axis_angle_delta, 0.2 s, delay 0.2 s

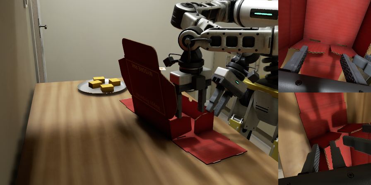R 414 113 69, 57 0 -82, 82 0 57, 23. L 504 112 84, -5 0 -100, -100 2 5, 70. Base. Camera 1011 728 405, -46 -83 -32, -88 48 1

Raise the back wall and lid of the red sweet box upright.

right position: 0.3 -0.1 -0.3; rotation: -0.57 -0.45 -0.69 0.2; gripper: 2.2
left position: -1.3 0.0 -1.5; rotation: 0.06 -1.00 0.06 1.9
base: 0.0 0.0 0.0
